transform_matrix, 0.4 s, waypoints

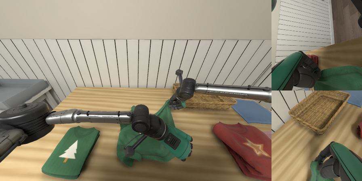R 567 -209 145, 42 47 -77, 26 -88 -39, 0, tips 5 54 118, 18 47 122, 4 61 128, -12 48 121, -27 51 109. L 307 -166 149, 41 -46 -79, 74 67 0, 0, tips 17 -50 121, 18 -61 127, 4 -51 124, -13 -49 122, -27 -51 109. Base. Head 0 29. Camera 140 0 529, 82 0 -57, 0 -100 0
right matrix: 0.866 0.265 0.424 0.567 0.039 -0.881 0.471 -0.209 0.498 -0.392 -0.774 0.145; gripper: 0.000; thumb: 0.005 0.054 0.118; index: 0.018 0.047 0.122; middle: 0.004 0.061 0.128; ring: -0.012 0.048 0.121; little: -0.027 0.051 0.109
left matrix: -0.526 0.744 0.413 0.307 0.586 0.668 -0.459 -0.166 -0.617 0.000 -0.787 0.149; gripper: 0.000; thumb: 0.017 -0.050 0.121; index: 0.018 -0.061 0.127; middle: 0.004 -0.051 0.124; ring: -0.013 -0.049 0.122; little: -0.027 -0.051 0.109
base: 0.000 0.000 0.000
head: -0.001 0.498

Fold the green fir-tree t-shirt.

right matrix: 0.868 0.262 0.422 0.557 0.040 -0.883 0.467 -0.249 0.495 -0.388 -0.777 0.105; thumb: 0.019 0.071 0.108; index: 0.019 0.038 0.118; middle: 0.005 0.045 0.120; ring: -0.012 0.050 0.121
left matrix: -0.527 0.743 0.412 0.307 0.585 0.669 -0.458 -0.206 -0.616 0.000 -0.788 0.109; thumb: 0.019 -0.072 0.107; index: 0.020 -0.037 0.117; middle: 0.005 -0.046 0.121; little: -0.027 -0.052 0.109
head: -0.001 0.509
